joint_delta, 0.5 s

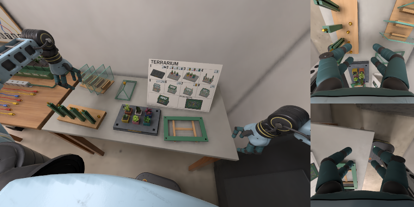R joints 96 78 -114 121 -99 73 30, 383 -317 121, 1 0 -100, -97 -24 -1, 46, tips 19 -31 131, 19 31 131, -19 30 131, -19 -30 131. L joints 84 81 -82 75 -92 93 -3, 444 558 222, 0 0 -100, 100 3 0, 46, tips 19 31 131, 19 -31 131, -19 -30 131, -19 30 131. Torso joints 765. Base. Head 15 53. Camera 123 19 636, 58 15 -80, 26 -97 0

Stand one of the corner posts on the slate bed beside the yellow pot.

R499493500492503499499499t500500500i500500500m500500500r500500500 L499492499489499500498499t500501500i500500500m500500500r500500500 B412487500
